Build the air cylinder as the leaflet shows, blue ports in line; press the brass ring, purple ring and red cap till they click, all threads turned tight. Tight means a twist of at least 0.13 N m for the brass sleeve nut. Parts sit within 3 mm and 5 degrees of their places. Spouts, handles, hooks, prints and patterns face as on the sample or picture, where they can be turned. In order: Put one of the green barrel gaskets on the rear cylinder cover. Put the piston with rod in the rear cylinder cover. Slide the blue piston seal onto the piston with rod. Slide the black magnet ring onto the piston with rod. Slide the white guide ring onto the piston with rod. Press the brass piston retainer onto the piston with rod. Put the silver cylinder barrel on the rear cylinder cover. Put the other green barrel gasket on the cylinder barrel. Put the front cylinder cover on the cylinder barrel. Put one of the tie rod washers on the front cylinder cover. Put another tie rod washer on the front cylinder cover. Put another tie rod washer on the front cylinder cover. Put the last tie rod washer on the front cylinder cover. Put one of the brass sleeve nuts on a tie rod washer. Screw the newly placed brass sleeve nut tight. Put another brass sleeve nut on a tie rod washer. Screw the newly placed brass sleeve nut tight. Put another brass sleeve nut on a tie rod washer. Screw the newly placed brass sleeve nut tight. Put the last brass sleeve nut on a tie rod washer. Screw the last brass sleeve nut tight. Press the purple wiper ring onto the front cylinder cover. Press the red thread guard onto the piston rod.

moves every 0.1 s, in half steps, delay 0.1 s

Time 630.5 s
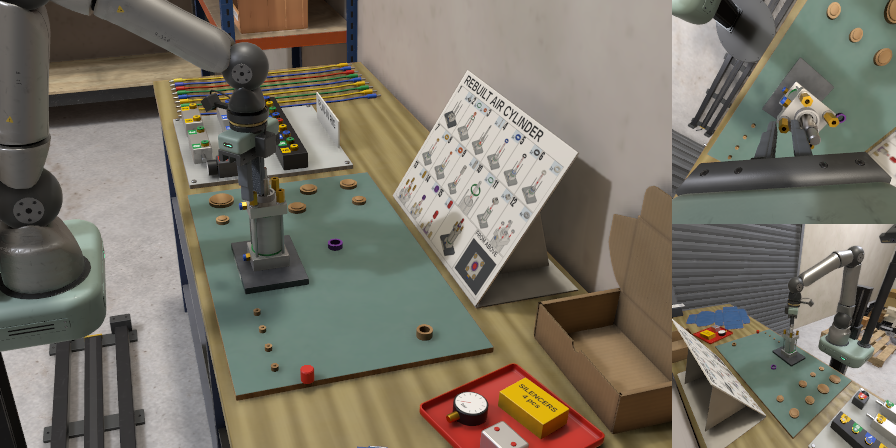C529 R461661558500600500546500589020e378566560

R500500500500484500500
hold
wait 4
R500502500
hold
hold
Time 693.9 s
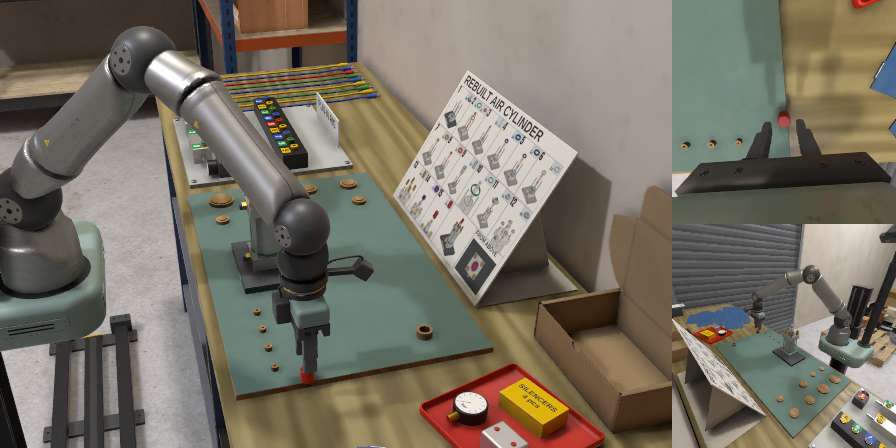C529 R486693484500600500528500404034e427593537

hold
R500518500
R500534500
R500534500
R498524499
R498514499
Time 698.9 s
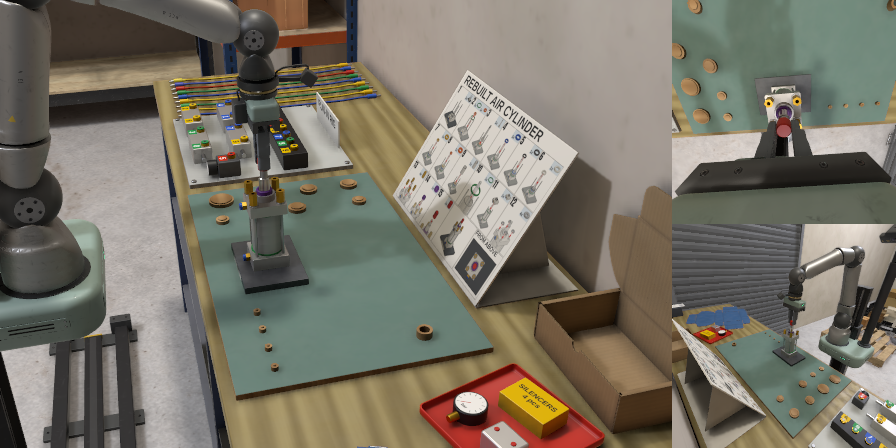C529 R466650565500600500528500404020e379566561

R500516500
R500510500
hold
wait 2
R500504500
R500510500
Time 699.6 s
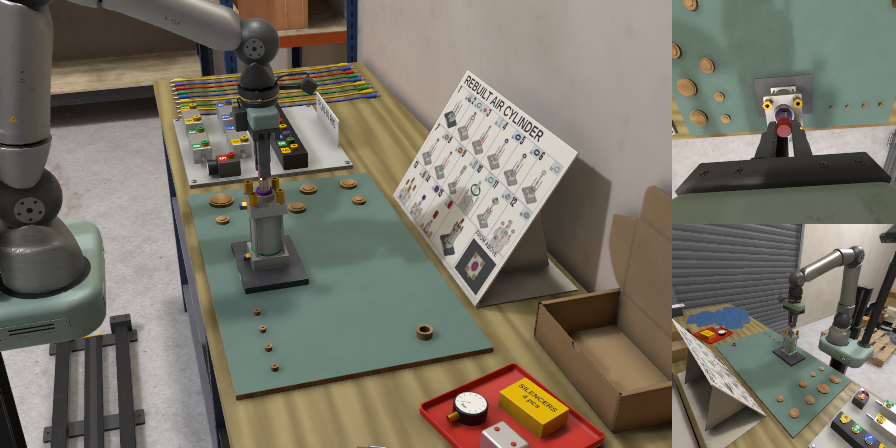C529 R466653565500600500528500404020e380566561

R500514500
R500518500
hold
hold
R500508500
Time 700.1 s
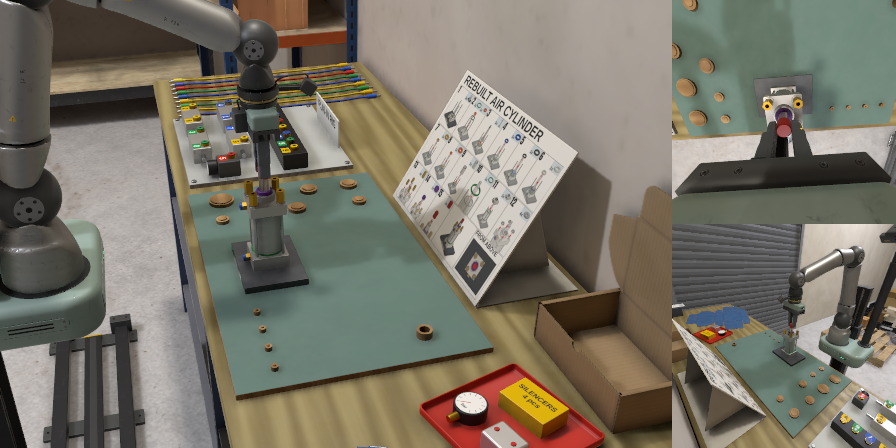C529 R466653565500600501528500404020e380566561

R500502500
hold
hold
hold
R502502501500500500510
hold
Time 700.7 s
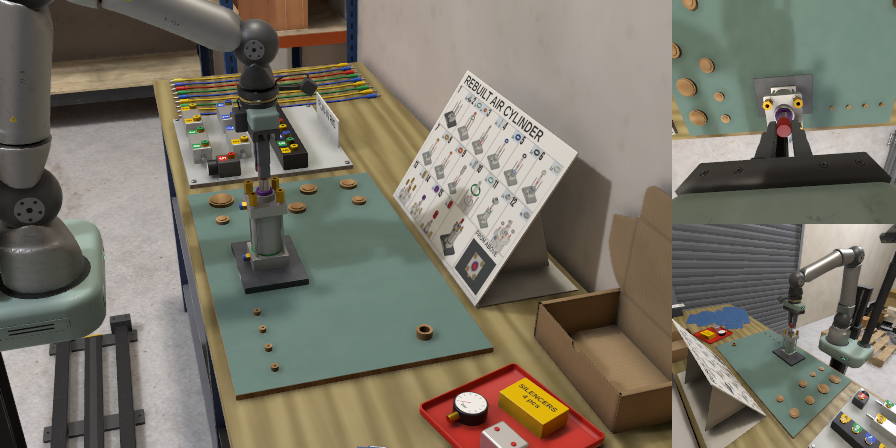C529 R466653565500600500528500404020e380567561

R500500500
hold
hold
hold
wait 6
R500480500
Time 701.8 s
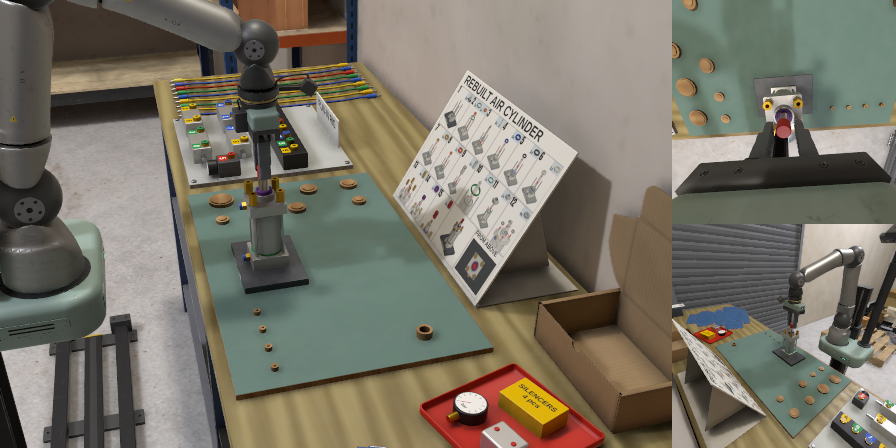C529 R466654565500600500528500404030e380566561

R498456499
R490430497
R481414495
R475406493
R473410492500500500530
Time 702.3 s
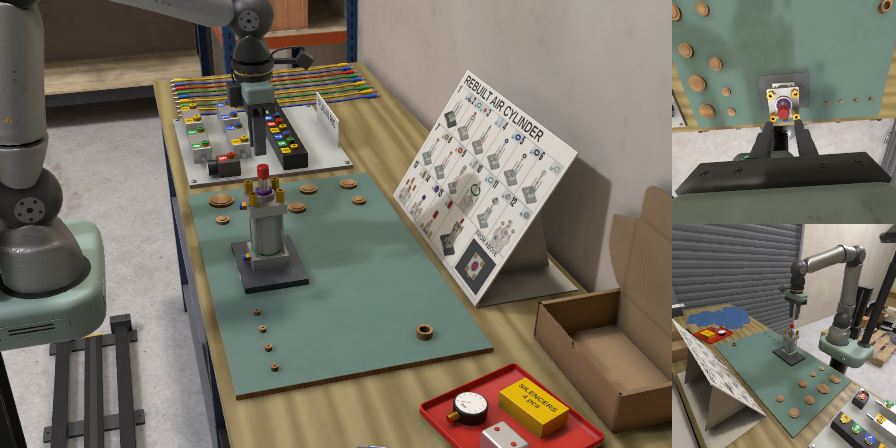C529 R463639565500600501528500404030e374566559

R476430495
R485452496
R494478498
R498494499
hold
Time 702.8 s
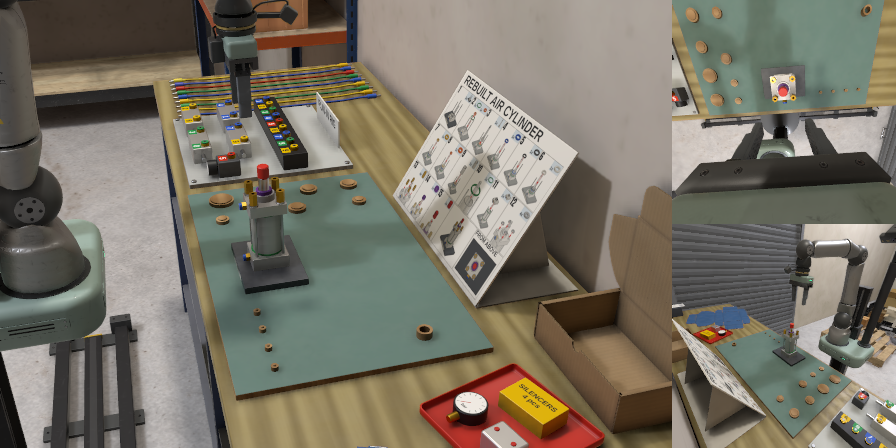C529 R458622563500600501528500404060e368565557

hold
hold
hold
hold
hold
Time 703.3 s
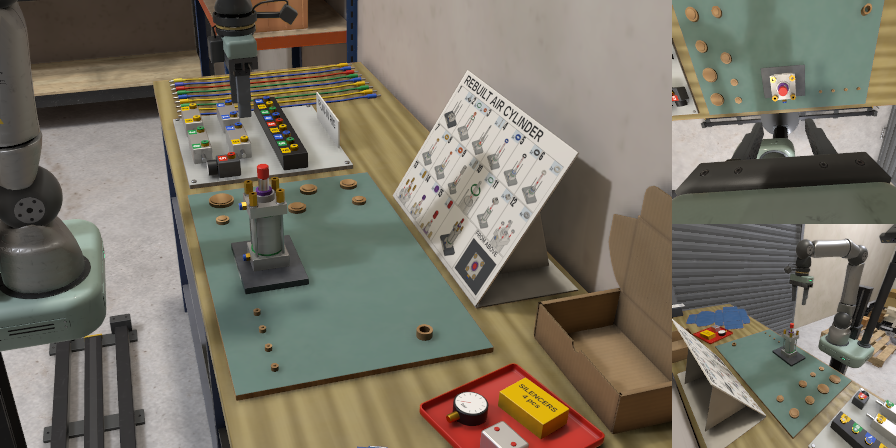C529 R458622563500600501528500404060e368565557

hold
hold
hold
hold
hold
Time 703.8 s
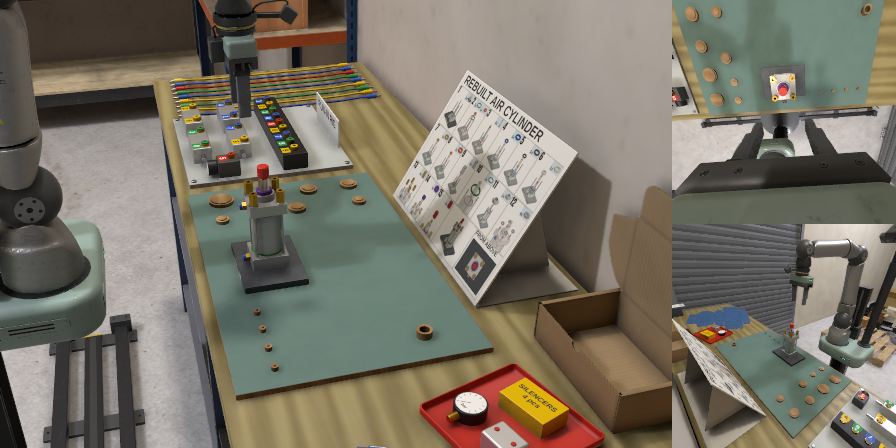C529 R458622563500600501528500404060e368565557

done
